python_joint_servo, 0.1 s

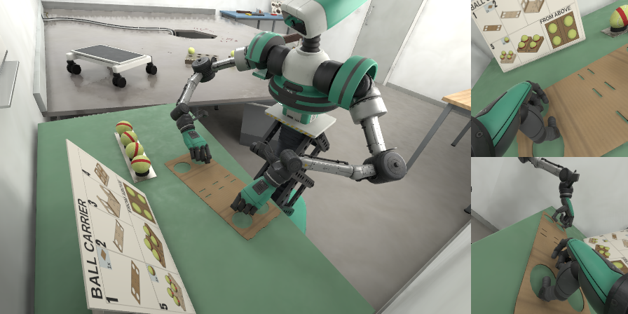R joints 61 55 -72 96 118 -46 -69, 478 -106 6, 4 29 -96, 12 95 29, 26, tips 16 18 106, 16 75 108, 6 44 74, -10 40 66, -21 39 60. L joints 33 48 -37 112 39 -62 46, 523 160 16, -1 -26 -97, -100 5 0, 18, tips 17 -24 106, 17 -70 108, 6 -44 74, -10 -40 66, -21 -39 60. Torso joints 229. Base. Camera 954 477 613, -60 -52 -60, -71 70 10
right.servo_j([1.061, 0.962, -1.261, 1.668, 2.062, -0.803, -1.203])
right.gripper.move(0.026)
right.move_thumb(0.016, 0.018, 0.106)
right.move_index(0.016, 0.075, 0.108)
right.move_middle(0.006, 0.044, 0.074)
right.move_ring(-0.010, 0.040, 0.066)
right.move_little(-0.021, 0.039, 0.060)
left.servo_j([0.574, 0.841, -0.647, 1.950, 0.687, -1.076, 0.795])
left.gripper.move(0.018)
left.move_thumb(0.017, -0.024, 0.106)
left.move_index(0.017, -0.070, 0.108)
left.move_middle(0.006, -0.044, 0.074)
left.move_ring(-0.010, -0.040, 0.066)
left.move_little(-0.021, -0.039, 0.060)
torso.move(0.229)
base.move(0.000, 0.000, 0.000)

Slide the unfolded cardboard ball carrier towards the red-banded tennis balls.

right.servo_j([1.029, 1.015, -1.234, 1.682, 2.098, -0.828, -1.251])
right.gripper.move(0.027)
right.move_index(0.016, 0.076, 0.108)
left.servo_j([0.583, 0.783, -0.677, 1.971, 0.615, -1.123, 0.849])
left.move_middle(0.006, -0.043, 0.075)
